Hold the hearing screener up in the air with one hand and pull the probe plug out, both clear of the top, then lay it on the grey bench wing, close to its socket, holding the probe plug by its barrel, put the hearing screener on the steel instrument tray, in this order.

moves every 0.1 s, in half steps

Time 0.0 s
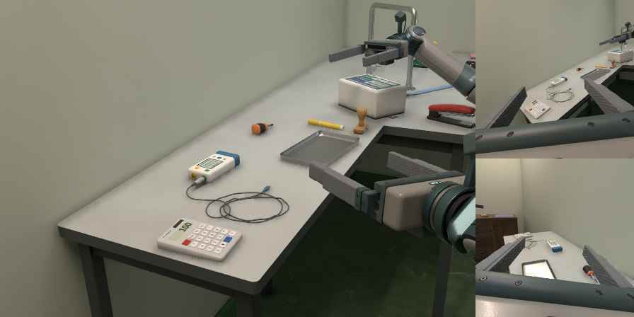C524 R571586617415507448448508585128e684620600 L539583430459507591591510540128e631632357

R501498499500500500476 L501498499
R495492493501500499500
R484486488504498496500
R461478472510494493500
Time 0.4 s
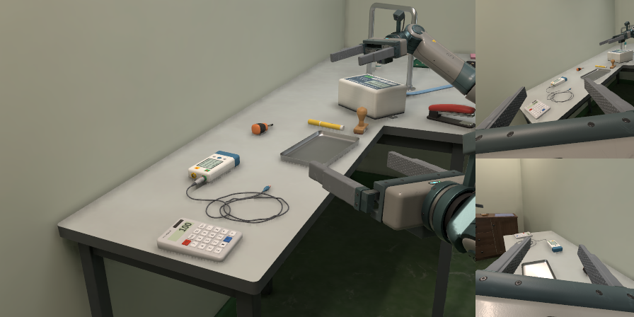C524 R570585616416509447448508585104e683619601 L539583431459507591591510540128e631632357

R433472458515490487500
R407474442521488484500
R391482435523488481500
R385498430523486481500
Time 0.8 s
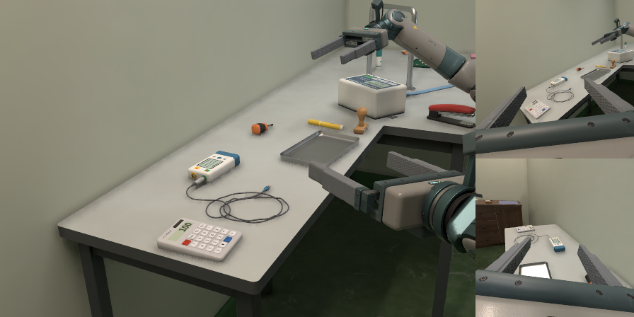C524 R554582606421523443442504582104e675610612 L539583430459507591591510540128e631632357

R382510430525486479500
R382520430525486479500 L504498498
R382528430525488479500 L504498498500500500460
R385534433525488479500 L503498506499502501460
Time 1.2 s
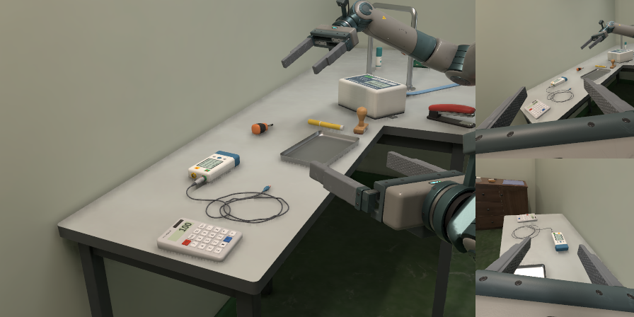C524 R536585596429538441436501577104e660595623 L539583431459507591591510540126e631632356

R391538435523488481500 L499500518496502502460
R409536446521490484500e410374539 L497500527493504502460
R436528463516494488500e433400526 L498500528493504499460
R462518479510496493500e458426516 L500500524493504499484
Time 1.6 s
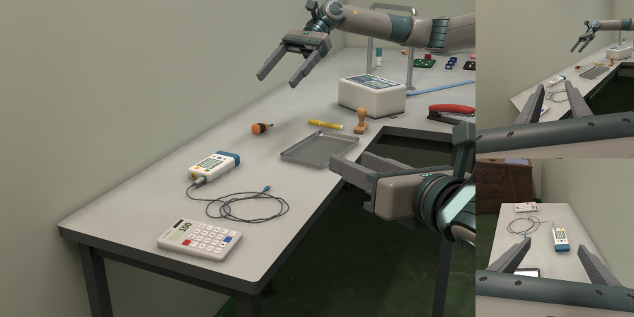C524 R518592586439553442431499572104e644575630 L538583435461511591592512538040e628631357

R475510485507498495500e469442510 L501500523494502500500
R480508487506498497500e475440510 L501500523494502500500
R479508484506498497500e473434508 L499500521494502500500
R479508484506498497500 L498500520494502500500
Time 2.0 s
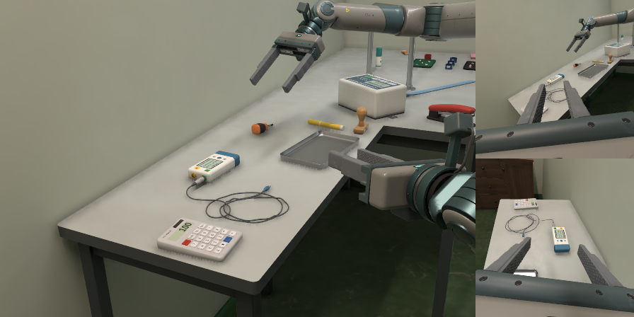C524 R515594584441556443430499571104e639565631 L538584438462513591592513537040e625630358

R481508488506498497500e472434504 L499498521494502500500
R484508494504498496500e473460500 L499500521494502500500
R484508494504498496500e474492495 L499500521494504500500
R480512487507498495500e458538486 L498500528492504500500
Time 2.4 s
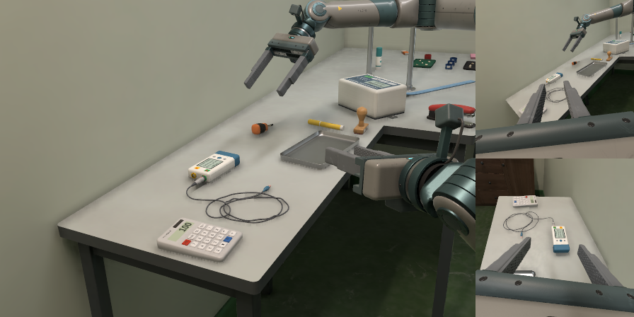C524 R511596582443560443429498570104e634557632 L537584443463517591593514535040e622629359

R464522475510494493500e434588469 L495500544489506500500
R448530465512492490500e404614450 L491504560483508501500
R435536459514492488500e382618433 L490506573480508501500
R421548450519490485500e363602415 L488508590477510501500
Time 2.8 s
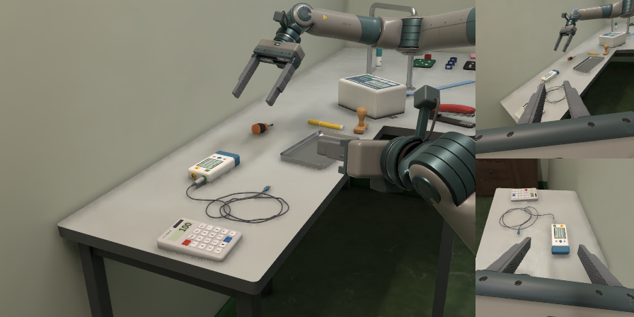C524 R502602577449566445425498567104e621573625 L535585453467526591594518529040e614626362

R413558441522490482500e350574403 L488508605472512501500
R407568436523488481500 L485510617469514501500
R408576435525488479500 L485512620467514500500
R417582437526486480500 L485514617469514501500
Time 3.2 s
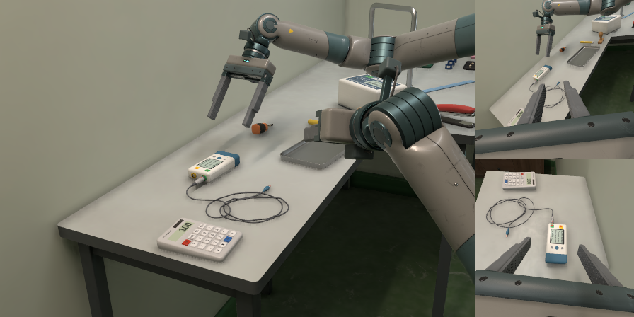C524 R486614567462578451420500561104e597583609 L532587473474541588596522518040e599618372

R430582441525488482500 L486514610470512503500
R448570453521490486500 L491512587476510502500
R467554467515494489500 L496508561483508501500e456468554
R485530484 L499502534489504500500
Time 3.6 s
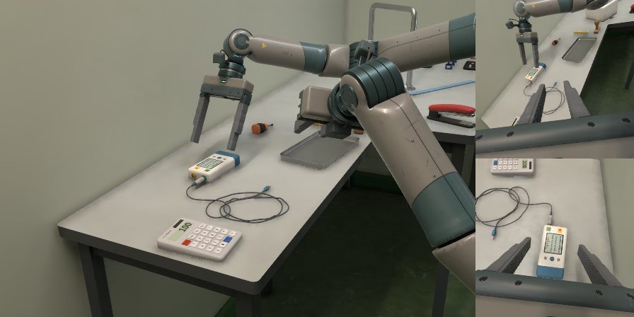C524 R477625560472586457417500556104e581583594 L530589487479552583597524509040e587610383

R497512492
hold
hold
hold
R501498499
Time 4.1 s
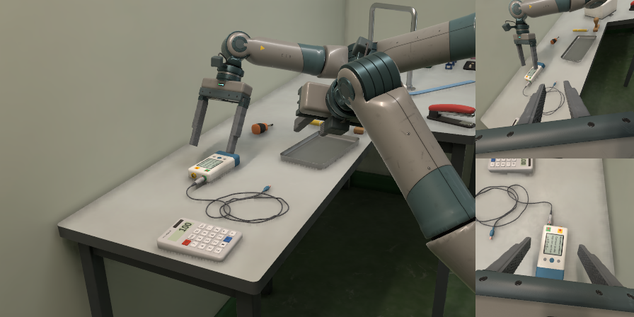C524 R477626559472587458417500556104e579583593 L530589489479554582597525508040e586609385

hold
hold
L506496497
hold
hold
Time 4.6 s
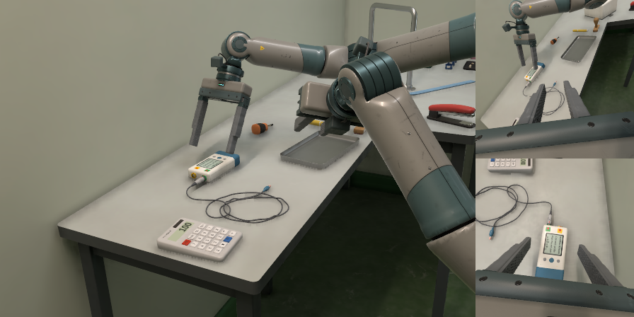C524 R476627559472587458417500556104e579583593 L530589489479554582597525508040e586609385

hold
hold
R500506494
R497518489
R491536481
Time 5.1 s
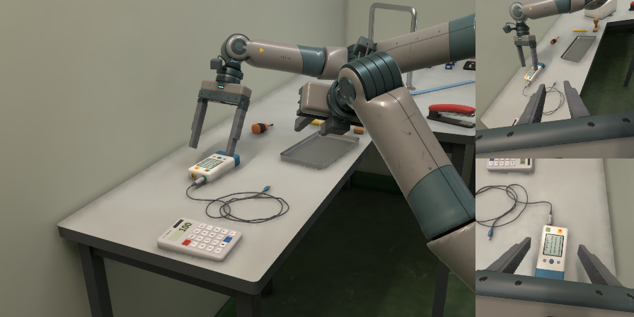C524 R476628559472587458417500556104e579583592 L530589489479554582597525508040e586609385

R488550475
R485554472
R487548472
R491534481
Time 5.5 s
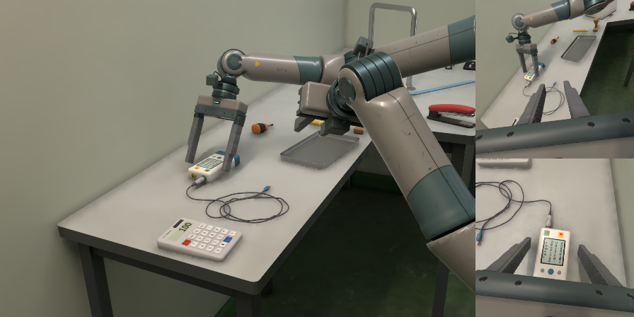C524 R473637554472587458417500556104e577587588 L530589488479554582597524508040e586609385

R497522486
hold
hold
R501498499
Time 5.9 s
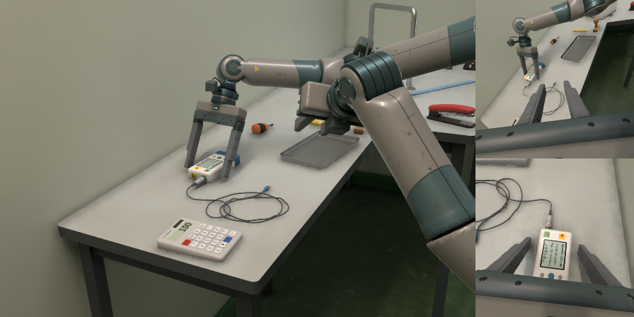C524 R473640553472587458417500556104e577588586 L530589489479554582597525508040e586609385

R501498499500500500460
R501496499500500500460
R501496499500500500460
R501496499501500501490
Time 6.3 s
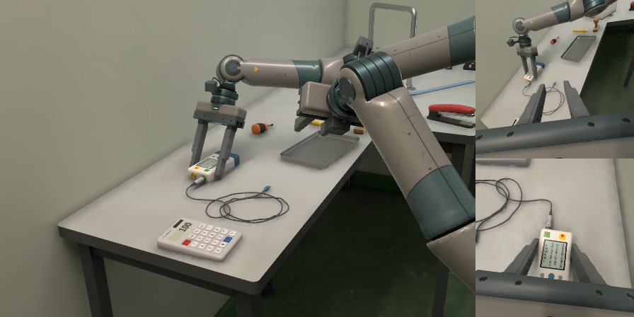C524 R473640553472587458417500556069e576588586 L530589489479554582597524508040e586609385

R503494497501500501490 L503498500
R504486498500500500490 L500500508497502500500
R504472498500498500500 L498502523494502500500
R514446499503494503500 L496508545489506500500
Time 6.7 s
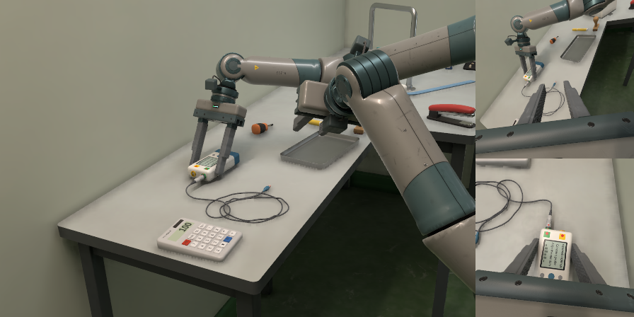C524 R473639553472587458417500555069e576587587 L530589490480555581597525507040e585608386

R528424499503490506500 L493514567483508501500
R555414499506484508500 L489518583477510501500
R582416496505478510500 L490522591475510501500
R606432494506474511500e568500571 L488526593473512503500e461446592
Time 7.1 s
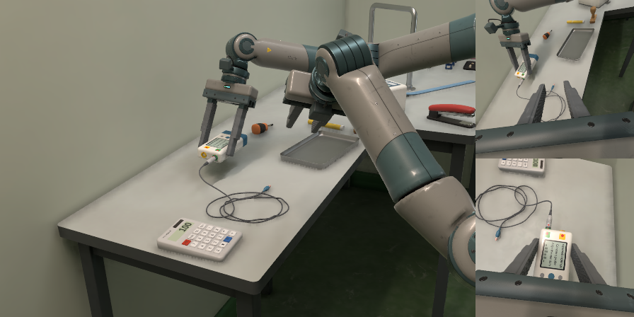C524 R482625553471587459412493547069e582584595 L527593505485565574597525498040e578601397

R623448493506472511500 L490532591473512503500
R631462493506472511500 L490538588475512501500
R636474491506472511500 L489542585475510501500
R634482493506472511500 L491548578475510501500
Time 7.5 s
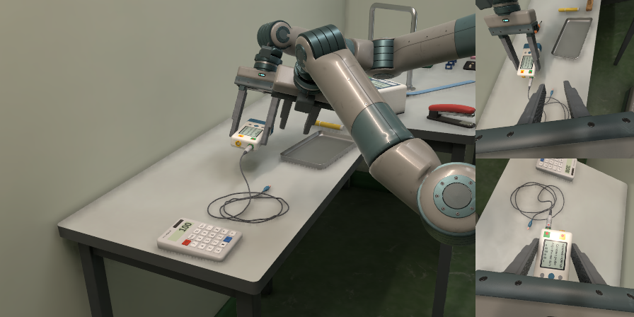C524 R503619552471586458407485533069e597584608 L525600520490576564596524487040e573592413

R627488492506474511500 L492552568476510502500
R604490493506478508500 L494546551480508504500
R576494494503484506500 L497536533487504502500
R545496495 L499518516493502502500
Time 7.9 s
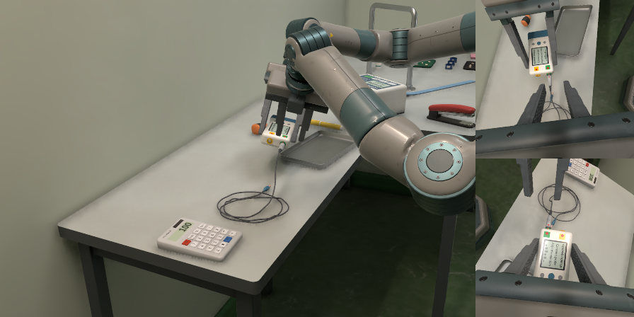C524 R518618551471586458405479522069e610579618 L524607529492582557595523480040e572586424

L500508506
hold
hold
hold
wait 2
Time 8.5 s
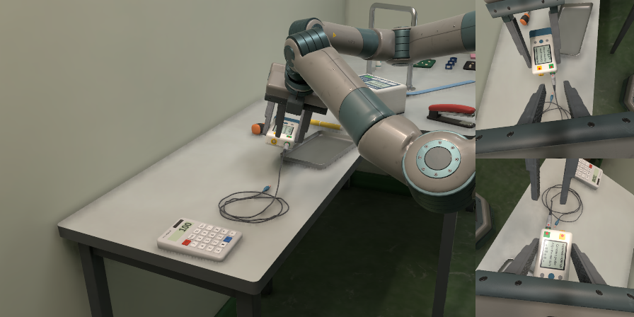C524 R520618551472586457404479521069e612579620 L524609530492583556595523480040e572585426

R503494497
R504492498
hold
R504494498
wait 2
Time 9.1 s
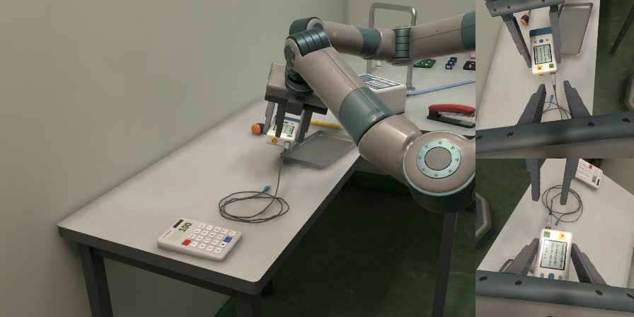C524 R521618551472586457404479521069e612578620 L524609530492583556595523480040e572585426

L502504504
L500514511
L501528523
L500540530
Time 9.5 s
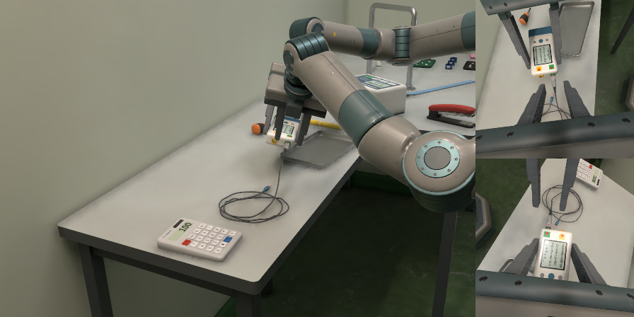C524 R521618551472586457404479521069e612578620 L523612532492583556595523480040e572586427

L500540527e512514538
L498534523499500501500
L501522517
L502514510
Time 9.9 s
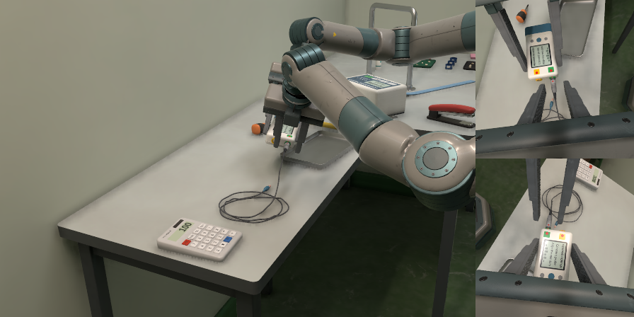C524 R521618551472586457404479521069e612578620 L523617536492583555595523479040e574588432

L503506503500500500500
hold
hold
L501498499500500500460
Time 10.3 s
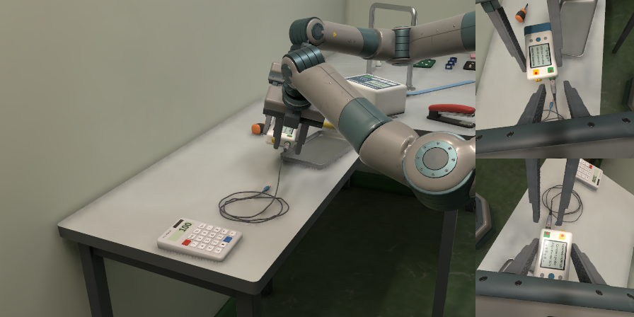C524 R521618551472586457404479521069e612578620 L523619537492583555595523479040e574588432

hold
hold
R501496499501500501500
hold
L506496497
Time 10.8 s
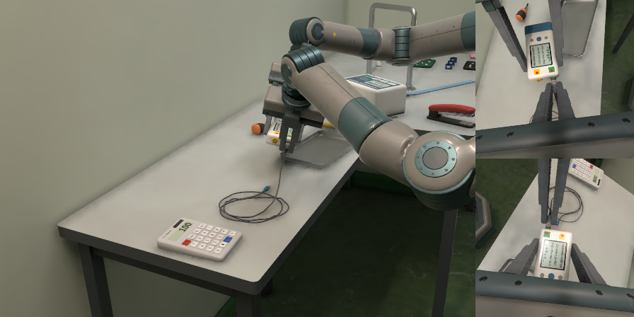C524 R521618551472586457404479520069e612578620 L523619537492583555595523480010e574588433

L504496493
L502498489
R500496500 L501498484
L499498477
